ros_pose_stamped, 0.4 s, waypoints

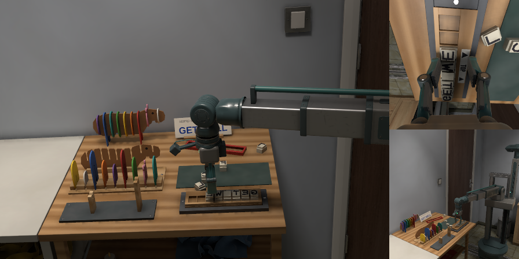R 731 -237 67, 0 0 -100, 2 -100 0, 44. Camera 765 1056 891, 0 -89 -45, -100 4 -7
pose: {position: {x: 0.7307, y: -0.2371, z: 0.0669}, orientation: {x: 1.000, y: 0.011, z: -0.001, w: 0.001}}
gripper: {position: 0.0440}

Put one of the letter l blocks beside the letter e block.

pose: {position: {x: 0.6699, y: -0.3289, z: 0.0686}, orientation: {x: 0.921, y: 0.390, z: -0.001, w: 0.000}}
